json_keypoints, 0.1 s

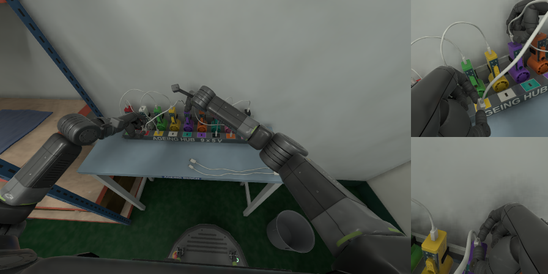R 645 134 157, 18 47 -86, 98 -6 17, 1, tips 17 36 106, 19 58 108, 6 45 62, -11 44 56, -22 42 51. L 472 279 159, 19 -36 -91, -98 0 -21, 4, tips 18 -33 106, 18 -60 108, 7 -45 62, -10 -42 56, -22 -41 51. Base. Camera 91 7 580, 65 4 -76, 5 -100 0
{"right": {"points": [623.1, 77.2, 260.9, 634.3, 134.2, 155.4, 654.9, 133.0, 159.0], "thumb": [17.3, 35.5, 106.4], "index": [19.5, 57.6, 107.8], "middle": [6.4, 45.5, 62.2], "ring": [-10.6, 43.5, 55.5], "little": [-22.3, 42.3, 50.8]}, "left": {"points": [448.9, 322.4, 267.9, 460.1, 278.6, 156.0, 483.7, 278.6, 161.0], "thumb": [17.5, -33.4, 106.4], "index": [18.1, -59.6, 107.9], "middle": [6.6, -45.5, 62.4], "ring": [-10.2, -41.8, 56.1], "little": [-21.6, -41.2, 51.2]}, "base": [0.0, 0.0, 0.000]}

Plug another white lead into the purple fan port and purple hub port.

{"right": {"points": [622.8, 77.5, 255.8, 634.8, 134.5, 150.4, 654.4, 133.3, 153.9], "thumb": [19.3, 48.5, 99.9], "index": [21.0, 46.1, 101.3], "middle": [6.4, 45.5, 62.1], "ring": [-10.7, 43.8, 55.3], "little": [-21.9, 42.3, 50.9]}, "left": {"points": [448.9, 322.6, 267.8, 462.1, 278.8, 156.4, 481.7, 278.8, 160.5], "thumb": [18.5, -42.0, 102.3], "index": [19.2, -51.7, 103.2], "ring": [-10.5, -41.5, 56.7], "little": [-21.0, -40.5, 51.6]}, "base": [0.0, 0.1, 0.000]}
